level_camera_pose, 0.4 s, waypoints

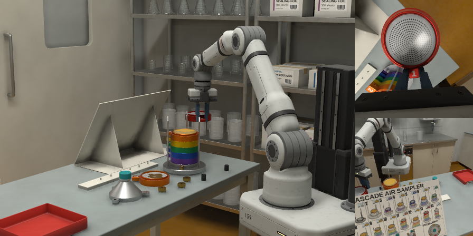R 101 449 2141, 0 100 0, 98 0 18, 23. Base. Camera 621, 0 20 98, 100 0 0
R525612785500600500598500518023 B500500500

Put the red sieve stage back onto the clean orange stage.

R519599778499600500575501434000
